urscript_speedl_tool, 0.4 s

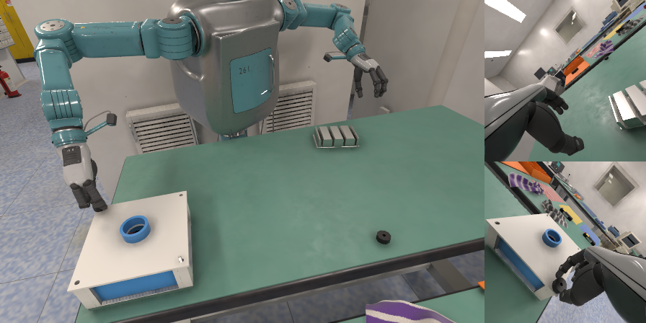R -358 396 441, 0 100 -1, 29 -1 -96, 5, tips 2 32 124, 28 60 125, 7 45 75. L 405 372 884, 14 94 -31, -37 34 87, 61, tips 15 -9 125, 21 -85 125, 4 -85 125. Base. Camera 503, -5 57 82, 100 8 0

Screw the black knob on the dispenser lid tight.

speedl(in_tool([0.000, 0.000, 0.000, 0.00, 0.00, 0.00]), a=5) # right
rq_move(208) # right
set_thumb([0.015, -0.025, 0.000]) # right
set_index([-0.017, 0.026, 0.000]) # right
set_middle([0.000, 0.000, 0.000]) # right
speedl(in_tool([0.000, 0.000, 0.000, 0.00, 0.00, 0.00]), a=5) # left
rq_move(93) # left
set_thumb([0.000, 0.000, 0.000]) # left
set_index([0.000, 0.000, 0.000]) # left
set_middle([0.000, 0.000, 0.000]) # left
set_base([0.000, 0.000, 0.000])
